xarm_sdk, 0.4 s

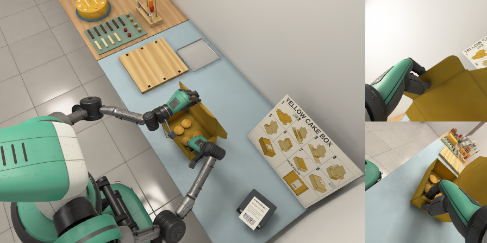R 564 -47 822, 1 0 -100, -6 100 0, 3, tips 13 38 124, 18 56 125, 4 56 125, -9 41 57, -21 40 52. L 655 78 1034, 82 3 -57, -57 -3 -82, 0, tips 15 -37 124, 24 -52 126, 6 -52 124, -10 -40 64, -21 -39 59. Base. Camera 263 -405 1965, 27 40 -88, 83 -56 -1
right.set_servo_cartesian([564.1, -46.6, 821.5, -179.8, 0.4, -176.7])
right.set_gripper_position(29)
right.move_thumb(13.0, 37.7, 123.8)
right.move_index(17.7, 55.9, 125.2)
right.move_middle(4.0, 56.0, 125.0)
right.move_ring(-9.4, 40.7, 57.3)
right.move_little(-21.0, 39.6, 52.3)
left.set_servo_cartesian([655.2, 77.9, 1034.3, -124.9, -0.2, -87.7])
left.set_gripper_position(0)
left.move_thumb(15.3, -37.3, 123.9)
left.move_index(23.8, -52.5, 126.1)
left.move_middle(6.3, -51.6, 123.9)
left.move_ring(-10.1, -39.6, 64.1)
left.move_little(-21.1, -39.2, 58.6)
base.move(0.0, 0.0, 0.0)

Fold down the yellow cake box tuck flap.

right.set_servo_cartesian([565.3, -46.5, 820.8, -179.7, 0.3, -176.8])
right.set_gripper_position(0)
right.move_thumb(19.1, 70.7, 106.8)
right.move_index(19.7, 36.9, 116.3)
right.move_middle(5.2, 40.4, 116.4)
right.move_ring(-10.3, 42.5, 56.1)
right.move_little(-21.0, 40.6, 51.4)
left.set_servo_cartesian([647.2, 77.8, 1003.8, -115.1, -0.5, -87.5])
left.move_thumb(19.3, -71.4, 107.0)
left.move_index(18.1, -32.5, 116.7)
left.move_middle(4.8, -37.7, 115.4)
left.move_ring(-10.0, -40.8, 58.1)
left.move_little(-20.5, -39.7, 54.5)
